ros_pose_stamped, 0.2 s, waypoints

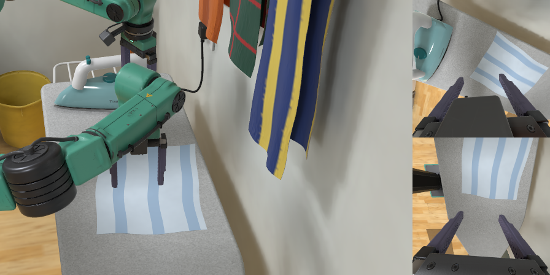R 459 -98 1055, -1 0 -100, 99 -11 -1, 80. L 515 208 1072, 0 0 -100, 47 -88 0, 80. Camera 293 -1071 1954, 23 75 -62, 97 -25 6
right_pose: {position: {x: 0.4587, y: -0.0985, z: 1.0550}, orientation: {x: -0.745, y: -0.667, z: 0.003, w: 0.001}}
right_gripper: {position: 0.0800}
left_pose: {position: {x: 0.5150, y: 0.2082, z: 1.0716}, orientation: {x: -0.970, y: -0.244, z: 0.002, w: 0.000}}
left_gripper: {position: 0.0800}

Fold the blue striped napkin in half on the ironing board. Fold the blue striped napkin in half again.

right_pose: {position: {x: 0.4675, y: -0.0861, z: 1.0402}, orientation: {x: -0.882, y: -0.471, z: -0.001, w: 0.000}}
left_pose: {position: {x: 0.5191, y: 0.2009, z: 1.0517}, orientation: {x: -0.952, y: -0.307, z: 0.003, w: 0.000}}
